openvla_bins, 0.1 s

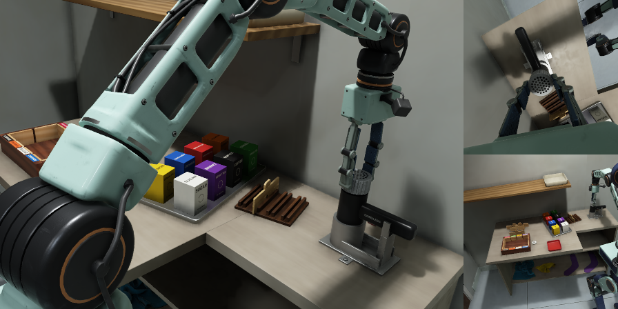R 253 39 895, -5 91 41, -81 20 -55, 54. Base. Camera 556, 5 -91 -41

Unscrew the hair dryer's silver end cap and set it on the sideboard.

128 128 128 130 91 110 83 128 128 128
